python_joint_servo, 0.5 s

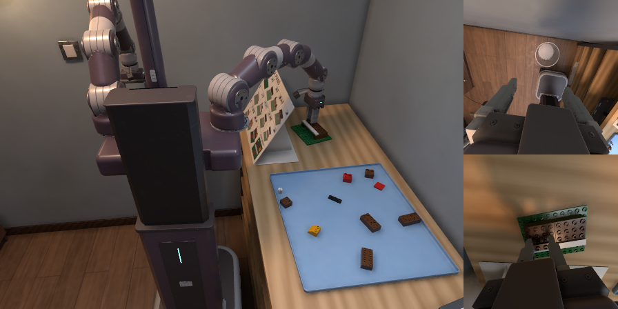R joints 45 71 13 47 0 49 26, 438 -570 60, -1 1 -100, -95 -31 0, 31. L joints 5 31 19 93 0 37 -5, 477 225 196, 0 0 -100, 0 -100 0, 94. Torso joints 803. Base. Camera -866 -194 886, 79 0 -62, -3 -100 -4
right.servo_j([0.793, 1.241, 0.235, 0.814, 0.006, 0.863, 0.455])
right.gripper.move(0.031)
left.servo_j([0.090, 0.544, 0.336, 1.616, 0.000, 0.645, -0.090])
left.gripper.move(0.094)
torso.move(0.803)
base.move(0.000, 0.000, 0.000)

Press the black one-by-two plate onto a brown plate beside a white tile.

right.servo_j([0.795, 1.259, 0.241, 0.807, 0.010, 0.837, 0.450])
right.gripper.move(0.000)
